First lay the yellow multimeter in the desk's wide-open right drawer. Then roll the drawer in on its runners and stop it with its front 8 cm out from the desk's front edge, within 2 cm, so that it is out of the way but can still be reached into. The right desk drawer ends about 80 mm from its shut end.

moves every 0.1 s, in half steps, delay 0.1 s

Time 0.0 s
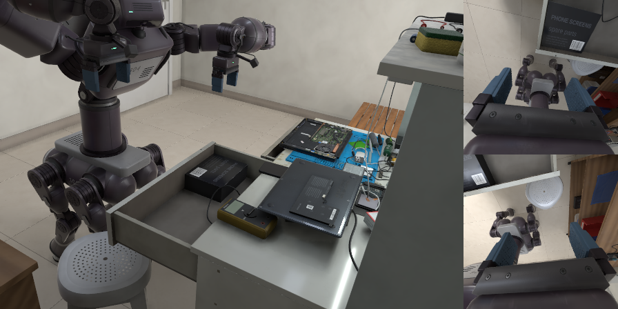C528 R430572471500600501452500412094e344511471 L506593559500600500453500412094e544558636

hold
R511506496e511512480
R527514490e526532450
R552526479e550548423
R574538472e576562408
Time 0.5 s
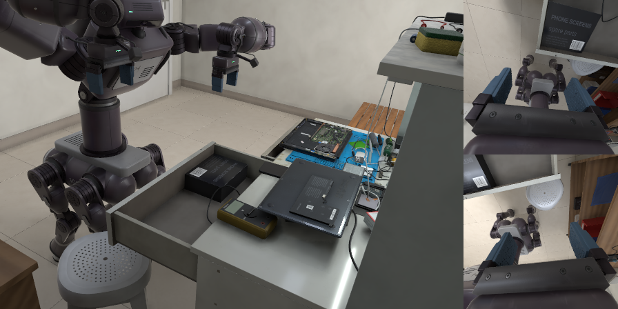C528 R434574469500600501452500412094e347514466 L506593559500600500453500412094e544558636

R573536475e577572413
R556528480e559574429
R540520485e547584439
R534518485500502498500
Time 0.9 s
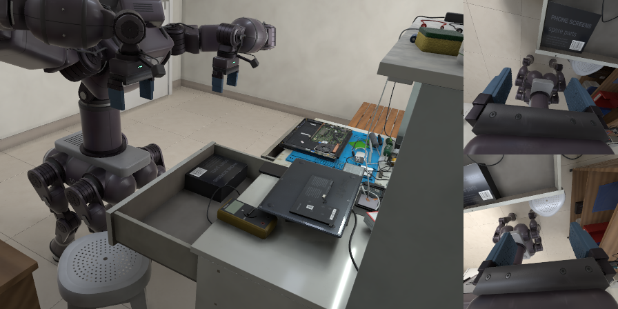C528 R447581464499600501452500412094e361529449 L506593559500600500452500412094e544558635

R536522484e554630441
R552528479500502500500e571630448 Le500500500
R569534475e585610462
R582538471498502500500e592590476
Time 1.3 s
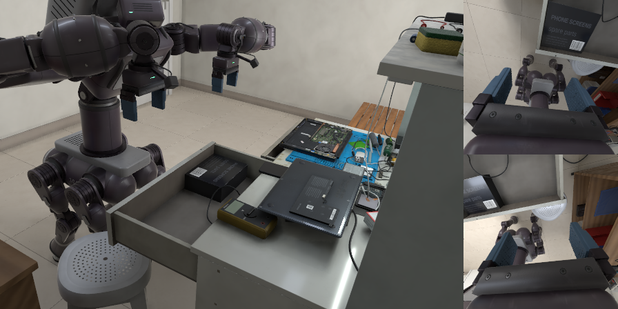C528 R457586460500600501451501413094e373553437 L506593559500600500453500412094e544558635

R587546468e587566487
R594550466500502500500e583550494
R594546466e578532501
R592548465e577530505
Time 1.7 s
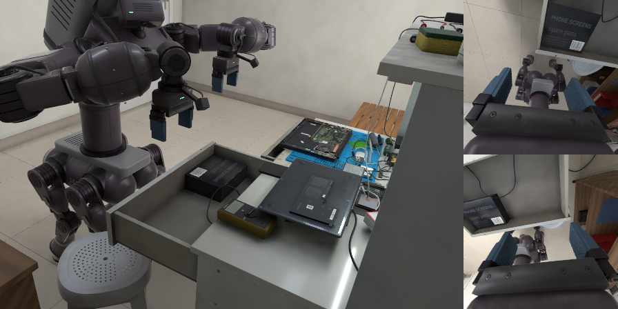C528 R476596454499600501450500414094e392569433 L506593559500600500453500412094e544558635

R592550463498502498500e576534509
R592554463
R592554463500502498500
R588554464
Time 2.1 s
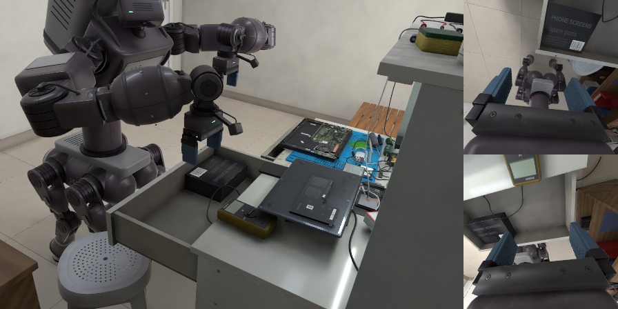C528 R496606447499600500449500414094e409576435 L506593559500600500453500412094e543558636

R586558464498502498500
R584564466
R577568468
R563562475
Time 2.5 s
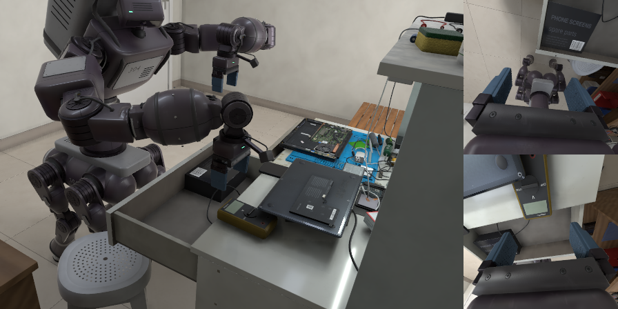C528 R514619440499600500448500414094e425583440 L506593559500600500453500412094e543558636

R543550481
R523534487
R508516492
R501506496500500500500
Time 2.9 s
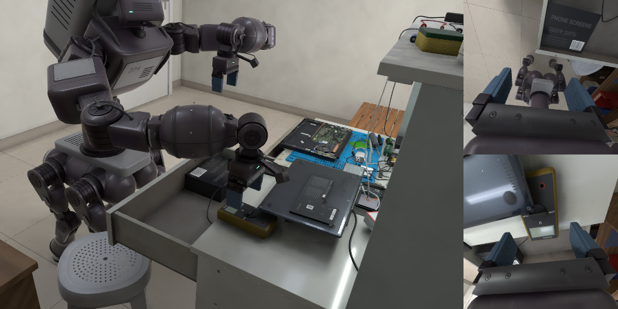C528 R522628437500600500448500414094e435587445 L506593559500600500452500412094e543558635

hold
hold
hold
hold
R498498498
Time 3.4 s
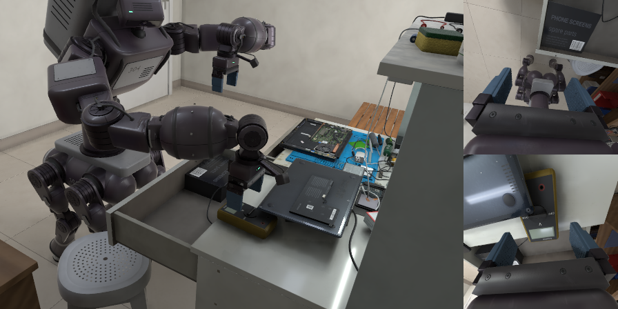C528 R522628437500600500448500414094e435587445 L506593559500600500453500412094e543558636

hold
hold
hold
R498520502
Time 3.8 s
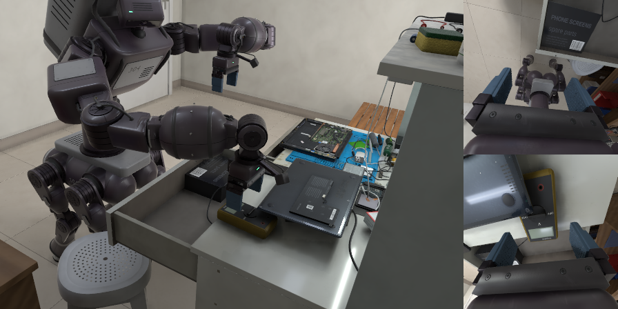C528 R522628436500600500448500414094e435587445 L506593559500600500453500412094e543558636

R495540505
R494560507
R497562505
R497554503500502500500
